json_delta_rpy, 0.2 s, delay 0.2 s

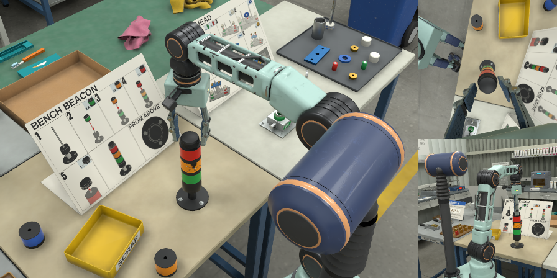R 446 128 259, 0 0 -100, 68 73 0, 60. Base. Camera -315 522 1100, 61 -36 -71, -51 -86 0

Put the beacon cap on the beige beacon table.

{"arm": {"position": {"x": -0.2, "y": -0.2, "z": 0.4}, "rotation": {"roll": 0.5, "pitch": -0.1, "yaw": -22.6}}}
